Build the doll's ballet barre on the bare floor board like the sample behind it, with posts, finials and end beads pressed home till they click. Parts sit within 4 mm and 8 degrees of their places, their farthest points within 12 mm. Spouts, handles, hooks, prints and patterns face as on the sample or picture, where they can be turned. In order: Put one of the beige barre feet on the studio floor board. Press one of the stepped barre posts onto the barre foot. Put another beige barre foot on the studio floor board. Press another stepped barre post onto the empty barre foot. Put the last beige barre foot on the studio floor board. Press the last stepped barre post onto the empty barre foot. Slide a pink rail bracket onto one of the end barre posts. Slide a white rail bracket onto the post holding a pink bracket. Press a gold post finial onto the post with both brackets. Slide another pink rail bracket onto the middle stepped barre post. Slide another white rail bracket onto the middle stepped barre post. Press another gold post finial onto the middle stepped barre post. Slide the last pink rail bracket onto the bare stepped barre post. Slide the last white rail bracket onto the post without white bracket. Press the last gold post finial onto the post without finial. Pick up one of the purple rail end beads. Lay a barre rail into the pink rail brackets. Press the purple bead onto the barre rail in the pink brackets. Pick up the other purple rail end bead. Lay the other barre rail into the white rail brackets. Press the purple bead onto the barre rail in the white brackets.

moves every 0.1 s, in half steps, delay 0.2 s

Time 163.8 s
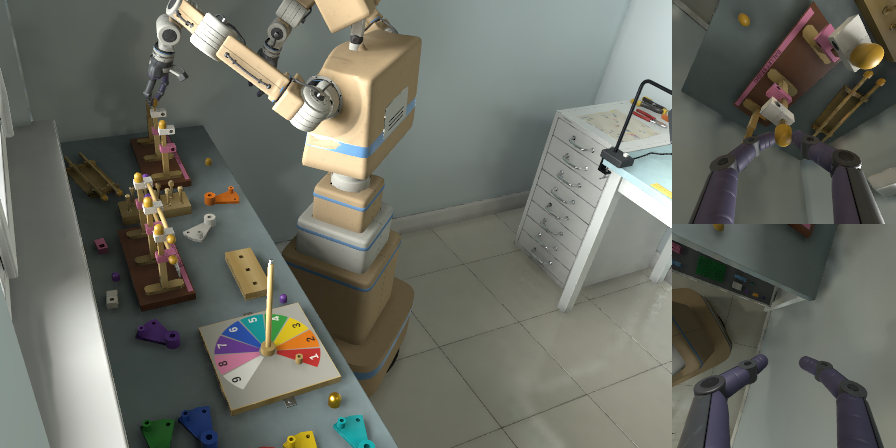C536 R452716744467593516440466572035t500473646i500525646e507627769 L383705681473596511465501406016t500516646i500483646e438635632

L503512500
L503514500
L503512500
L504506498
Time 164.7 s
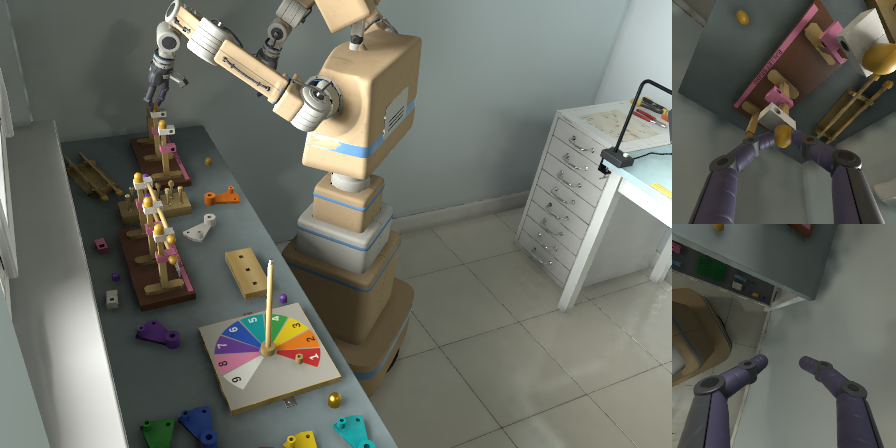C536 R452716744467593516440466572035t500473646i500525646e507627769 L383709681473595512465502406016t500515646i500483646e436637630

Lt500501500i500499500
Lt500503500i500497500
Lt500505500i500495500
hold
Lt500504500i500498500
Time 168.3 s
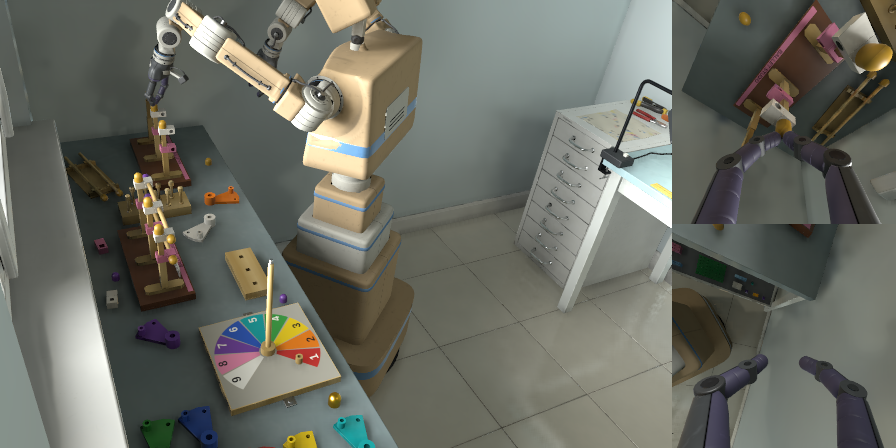C536 R452716744467593516440466572035t500473646i500525646e506627769 L383706681473595512465502406001t500507645i500489646e437636631

L503482497500498500500t500505500i500499499
L502476488503492500500t500518501i500485501
L499474476504484498500t500518501
L493480461507476495500t500513501i500487501
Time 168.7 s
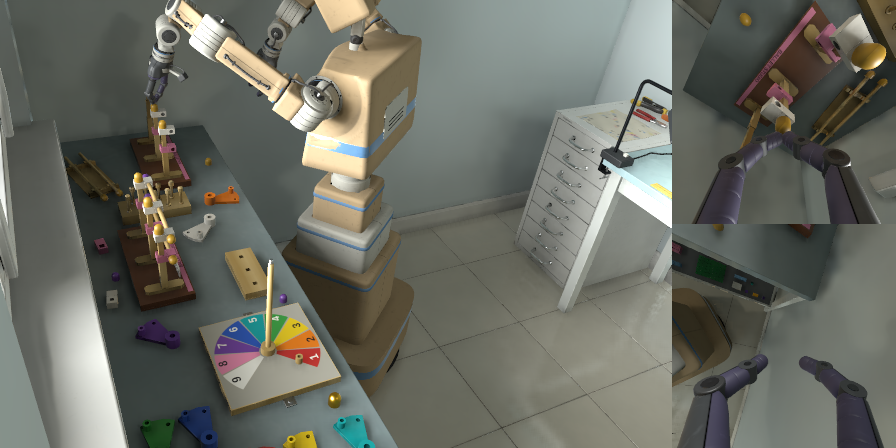C536 R452716744467593516440466572035t500473646i500525646e507627769 L383703681473595512466502406000t500508645i500491645e438635631

L489488450508468494500e499496476
L486500437508462494500e497496469
L485510426506458492500e494504467
L483518419506452489500e488518467
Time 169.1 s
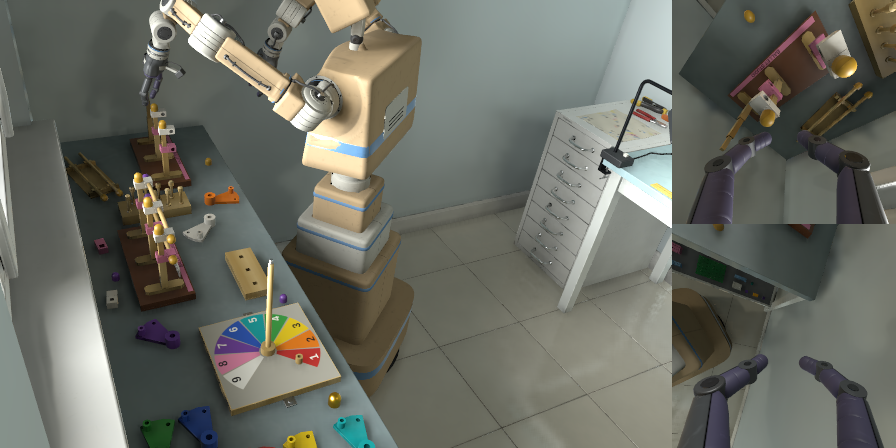C536 R452716744467593516440466572035t500473646i500525646e507627769 L381700674474596512482508402030t500524646i500477647e438634627

L484526415506450489500e485522467
L484534409506446489500
L483540404506442489500
L484542402505440491500
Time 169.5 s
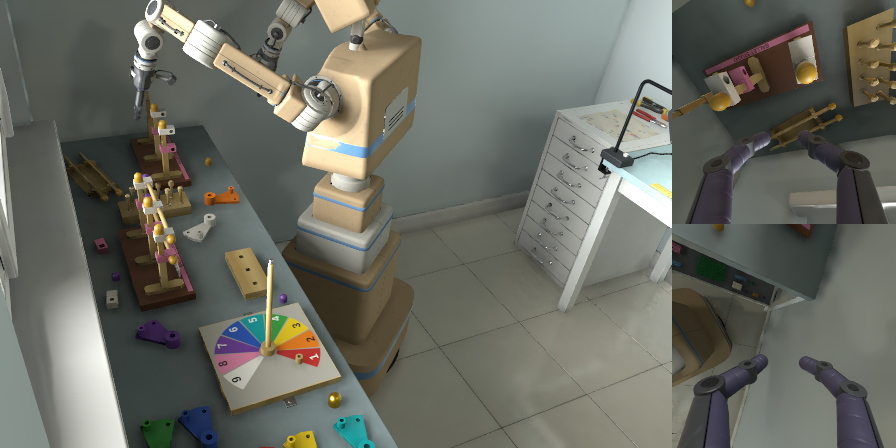C536 R452716744467593516440466572035t500473646i500525646e507627769 L376705654478597508522513403031t500524646i500476647e435637615

L487546402505440491500
L488548400506438492500
L490548402505438494500
L491550400505438494500
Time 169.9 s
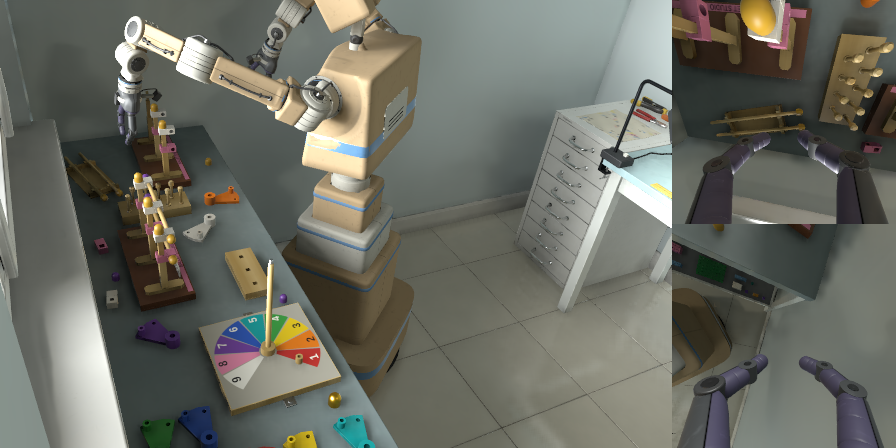C536 R452716744467593516440466572035t500473646i500525646e507627769 L372716633483598504563514423031t500524646i500476647e432645606

L494550402504438495500
L497550402504440498500
L499548403503442500500
L501548403503444500500
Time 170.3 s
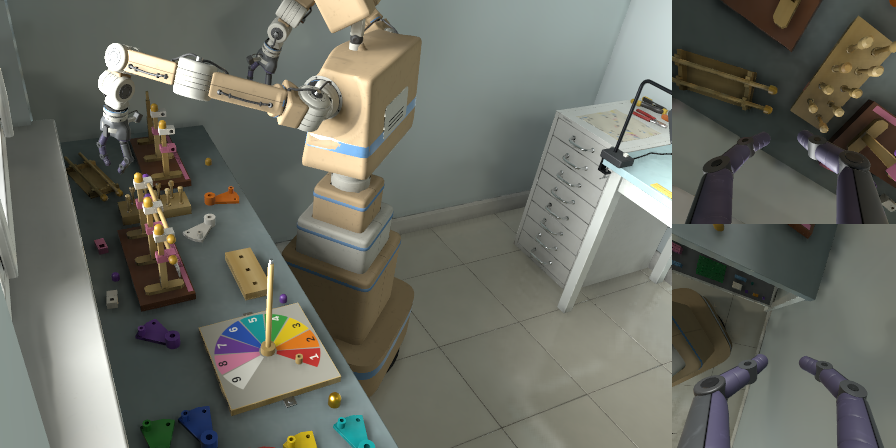C536 R452716744467593516440466572035t500473646i500525646e507627769 L370726614486599501589513455031t500524646i500476647e431651600

L505546409503446500500
L509540417503452503500e503532477
L510536421502456504500e506528477
L514530429500462503500e502526481
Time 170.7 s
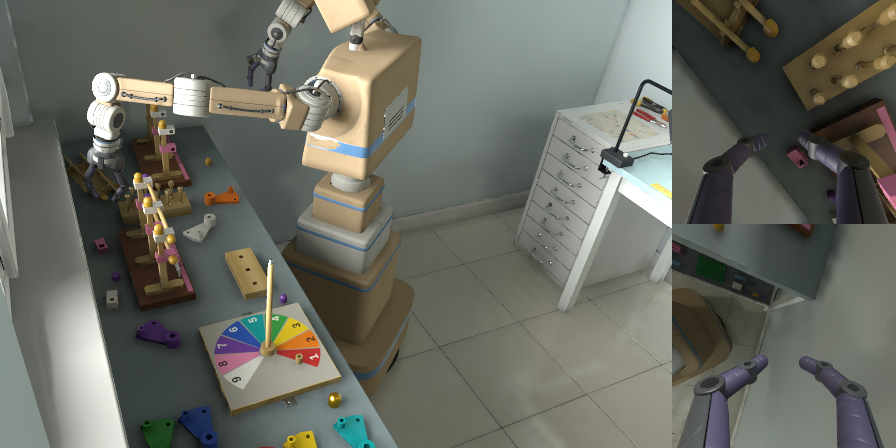C536 R452716744467593516440466572035t500473646i500525646e507627770 L369737593488599498599512496031t500524646i500476647e431660594

L515526437502466501500e502526491
L514516452502472501500
L512506463500480503500
L511502480499490502500
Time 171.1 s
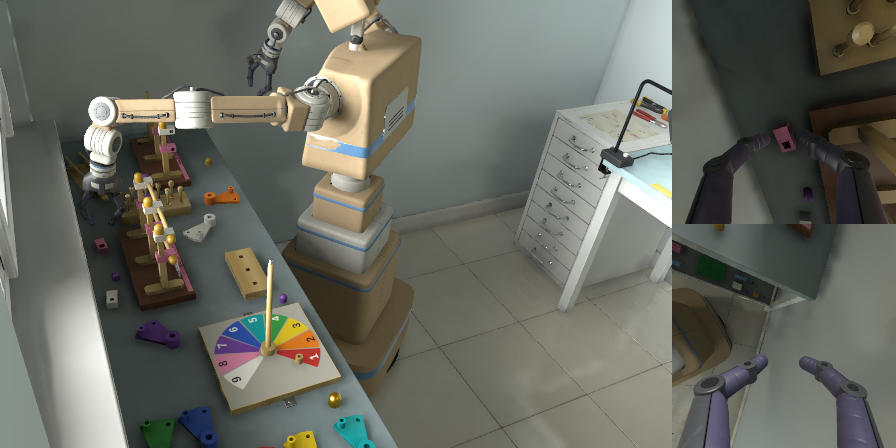C536 R452716744467593516440466572035t500473646i500525646e507627770 L371745576487599496595513528031t500524646i500476647e433666588

hold
hold
hold
hold
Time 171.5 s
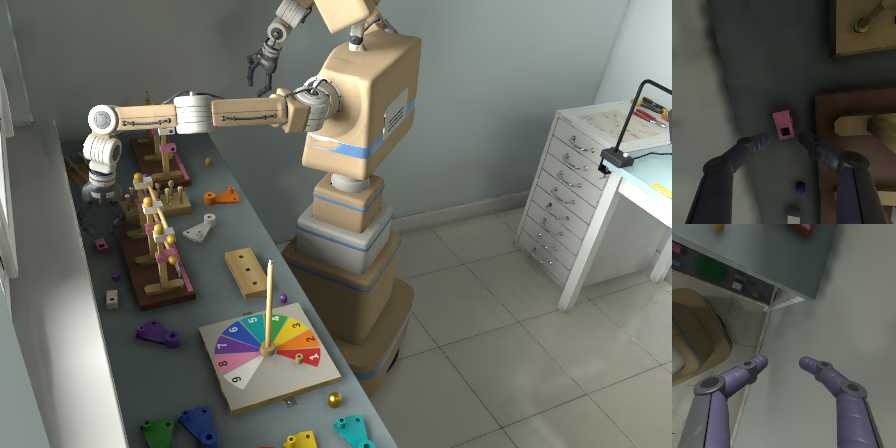C536 R452716744467593516440466572035t500473646i500525646e507627770 L372746572487599495593514535031t500524646i500476647e433666587

hold
L506496505
hold
hold
hold
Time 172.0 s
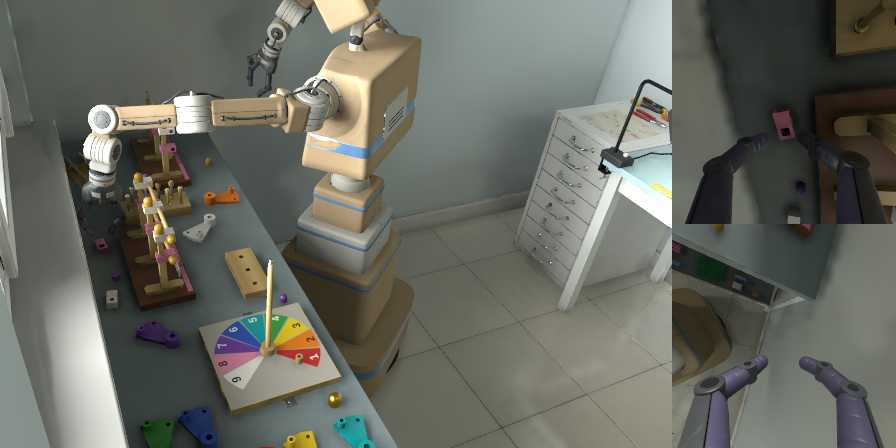C536 R452716744467593516440466572035t500473646i500525646e507627770 L372746572487599495593514535031t500524646i500476647e433666587

L504512501
L503528503
L502536501501502498500
L500536500
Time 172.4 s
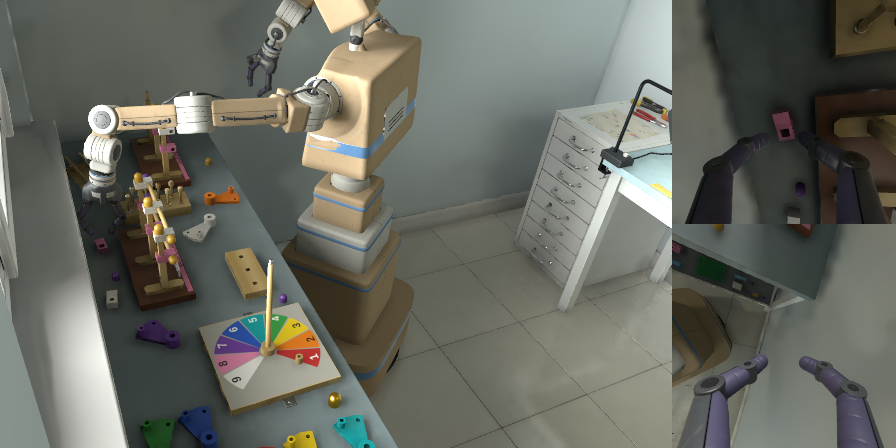C536 R452716744467593516440466572035t500473646i500525646e507627770 L372747572487599495593514535031t500524646i500476647e433667587

L502528501
L504516501t500494500i500505500
L504506501
L504500501t500494500
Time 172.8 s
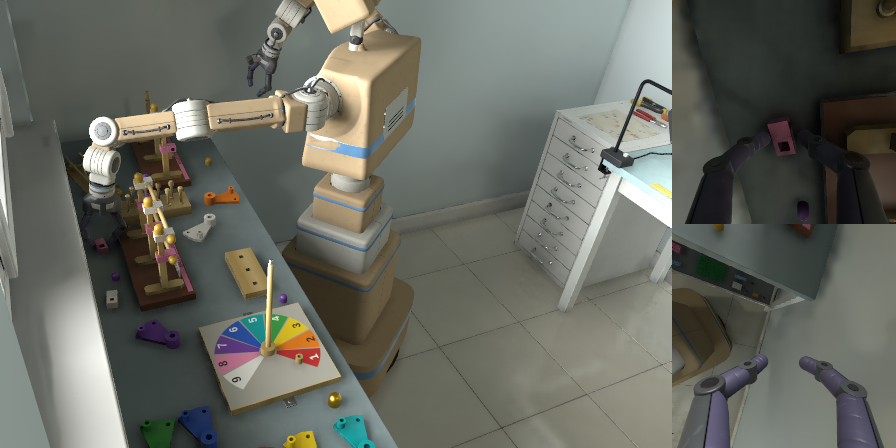C536 R452716744467593516440466572035t500473646i500525646e507627770 L371756572488599495593513534031t500524646i500476647e431674592

Lt500496500i500505500
Lt500494498i500509497
Lt500485493i500523490
Lt500477488i500533482
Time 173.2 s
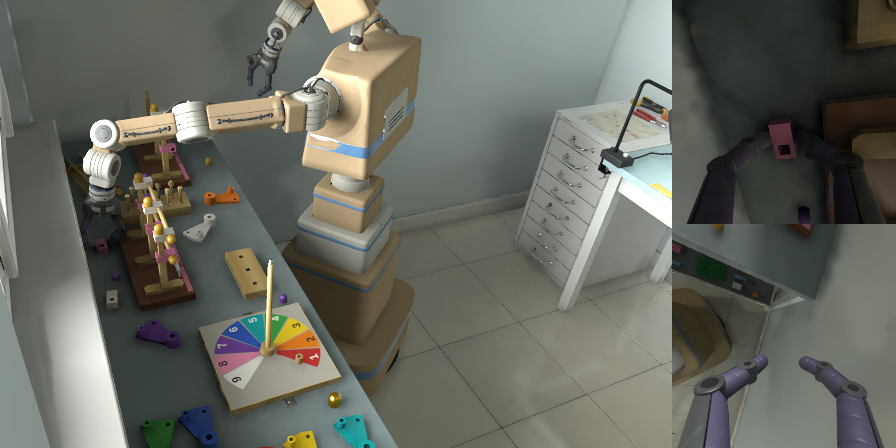C536 R452716744467593516440466572035t500473646i500525646e507627770 L370757572488599495593513534022t500519647i500480647e431675593

Lt500480490i500529485
Lt500480491i500529486
Lt500479490i500531485
L506494502t500478490i500532484
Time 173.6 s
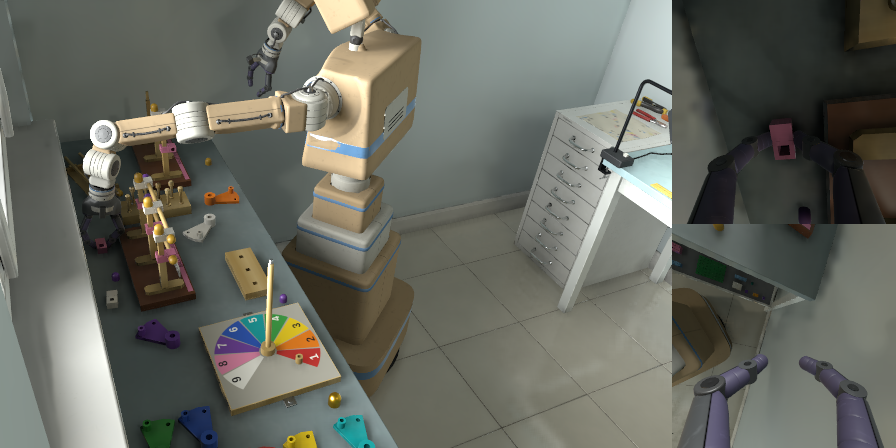C536 R452716744467593516440466572035t500473646i500525646e507627770 L370757572488599495593513534018t500516645i500482646e431675593

L506482502
L506468505
L506456515500506500500t500479490
L506448531498514499500
L505444545498522499500
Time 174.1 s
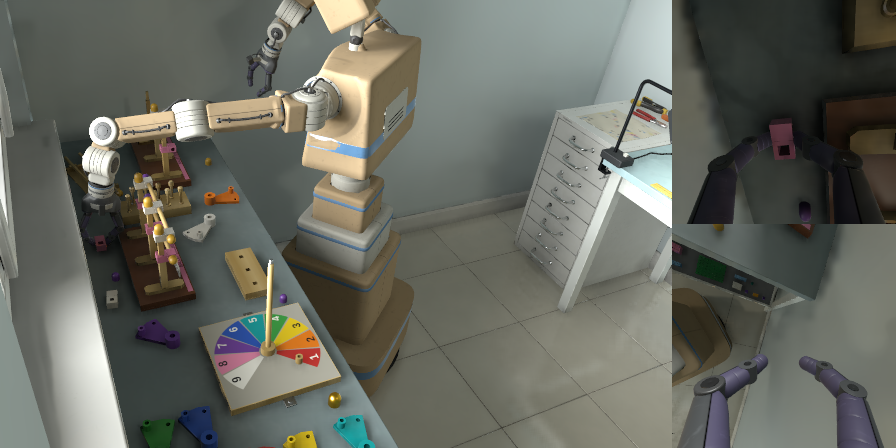C536 R452716744467593516440466572035t500473646i500525646e507627770 L370753572488599495593513533018t500516645i500482646e431671592

L506438556500528497500
L507436565500532497500
L510432570498536499500
L513428575499540502500
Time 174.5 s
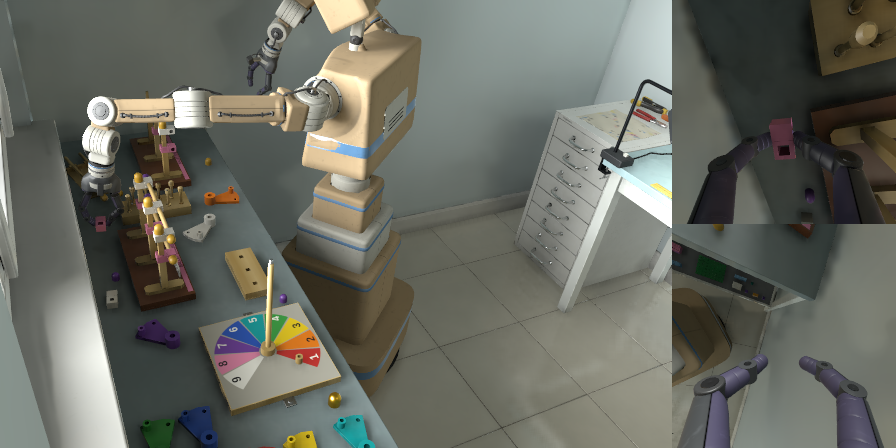C536 R452716744467593516440466572035t500473646i500525646e507627770 L370741582488599497598512516018t500516645i500482646e431662593

L515424579500544503500e511450499
L517426581499546504500e512448504
L517424584499548507500e514444509
L520424583498548509500e515452507
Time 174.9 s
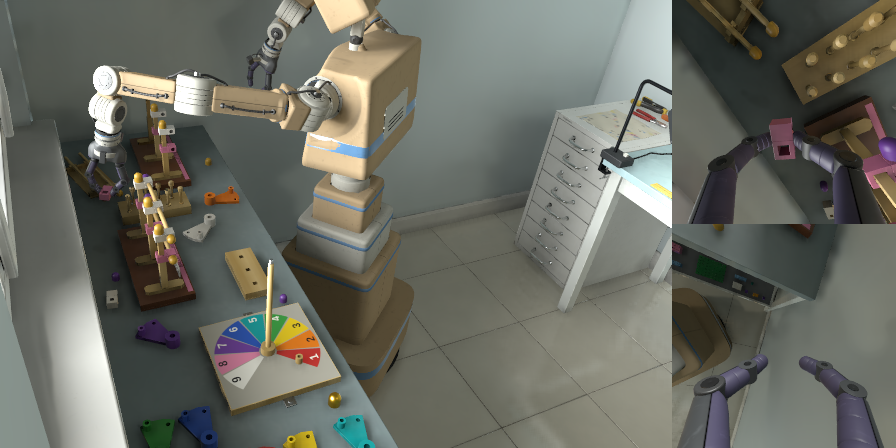C536 R452716744467593516440466572035t500473646i500525646e507627770 L371726598486599500598514486018t500516645i500482646e434651591

L523424583498548512500e516450508
L522428580500546513500e518454507
L523432576500544513500e516462508
L524436571500542513500
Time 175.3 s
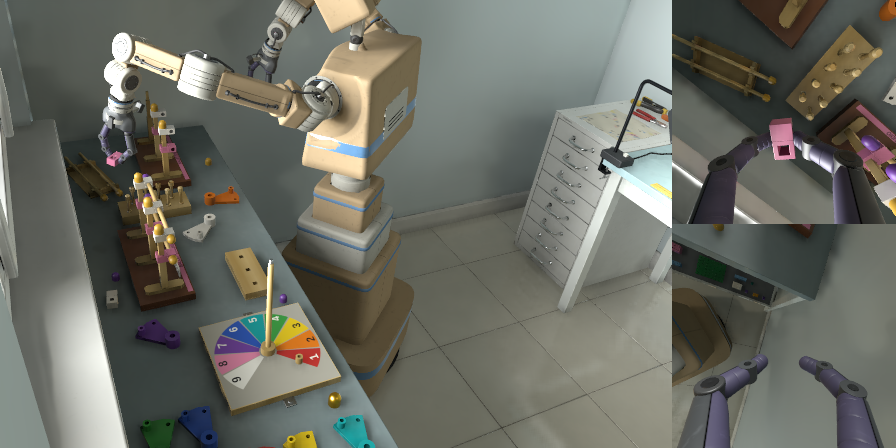C536 R452716744467593516440466572035t500473646i500525646e507627770 L374712613480598503588520456018t500516645i500482646e438642591

L524442566499538514500e515468510
L522446559499534514500e516466508
L521454550498530512500e514472509
L518462541500526510500
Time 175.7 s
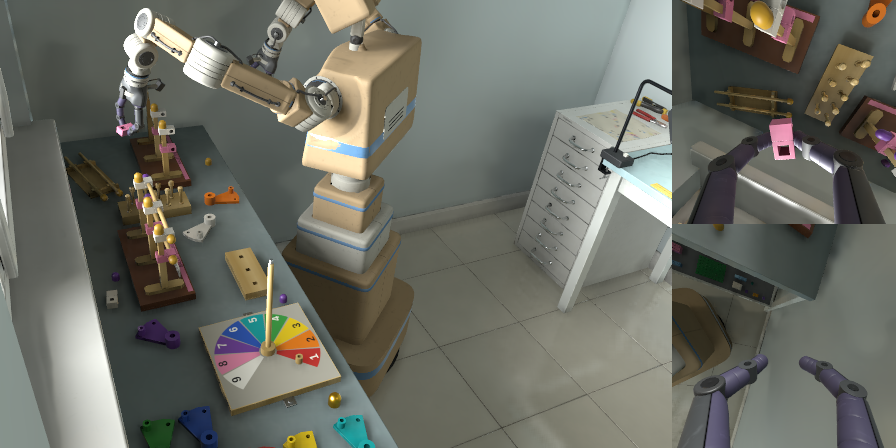C536 R452716744467593516440466572035t500473646i500525646e507627769 L378699629472595510568527431018t500516645i500482646e442634591

L514472530499518507500
L509484518502510504500
L505492507
hold
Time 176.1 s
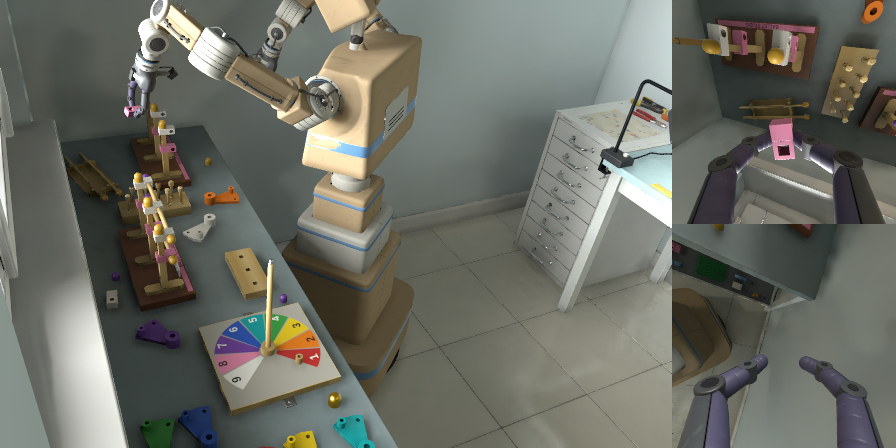C536 R452716744467593516440466572035t500473646i500525646e506627769 L382691638467593515551531420018t500516645i500482646e445630592

hold
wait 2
L503498500
L501498498
hold
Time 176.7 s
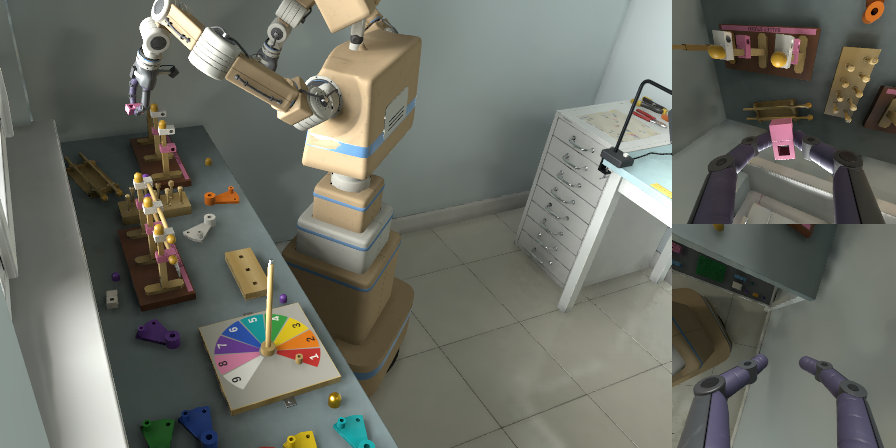C536 R452716744467593516440466572035t500473646i500525646e507627769 L382691639467593516550532419018t500516645i500482646e445630591

hold
hold
B500500496
B501502484
B502504468
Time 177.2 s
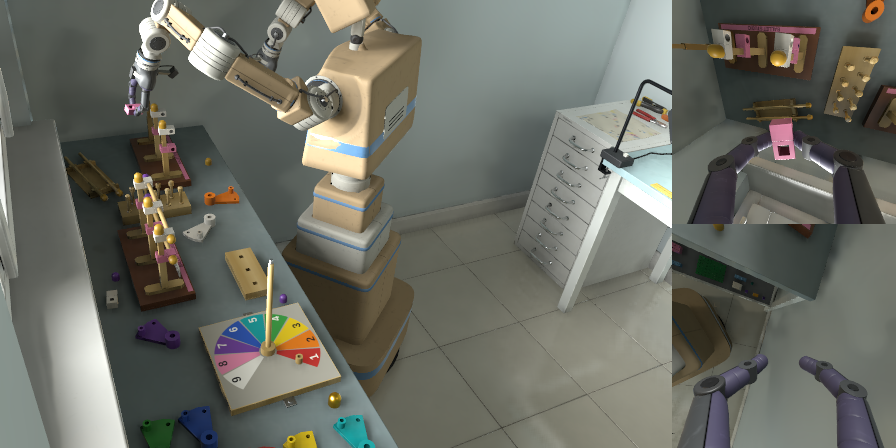C536 R452716744467593516440466572035t500473646i500525646e507627770 L381691639467593516549532419018t500516645i500482646e445630591

B503505453
B503506441
B504507434
L504496501 B504507431
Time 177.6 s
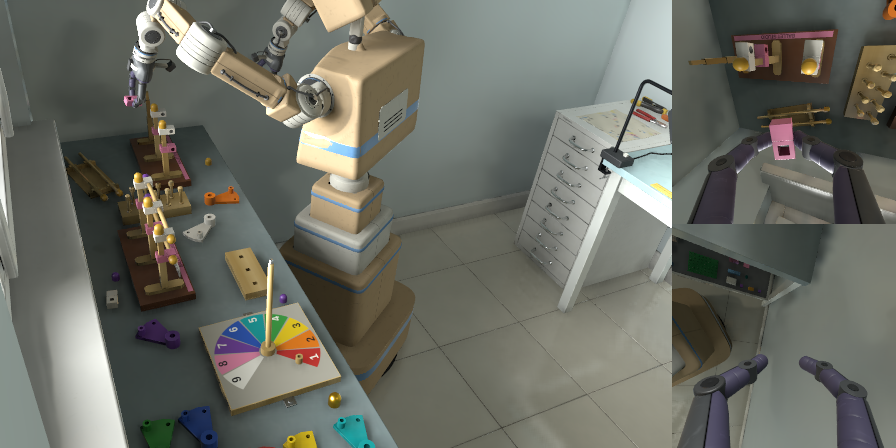C536 R458716751469593520448466578035t500473646i500525646e513627771 L377691654469593520541532414018t500516645i500482646e437630599

B504506434
B503506440
B503505453
B502504468
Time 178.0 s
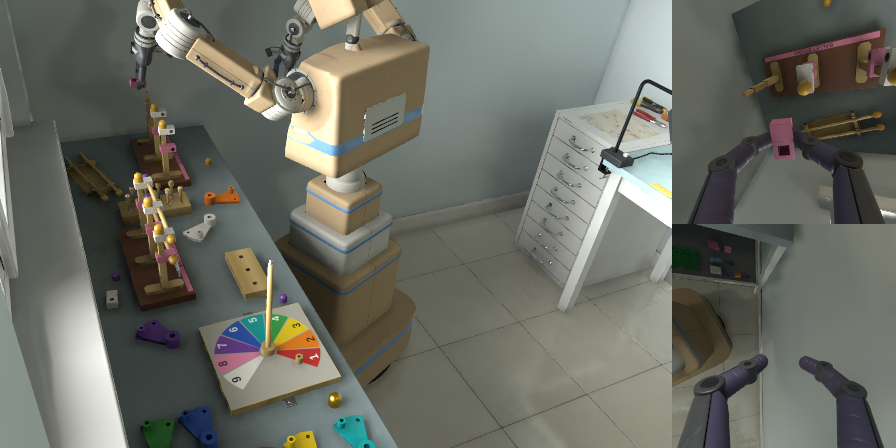C536 R472716764473593525464466587035t500473646i500525646e530627772 L373691685473593525523532408018t500516645i500482646e420630618

B501502485
hold
hold
hold
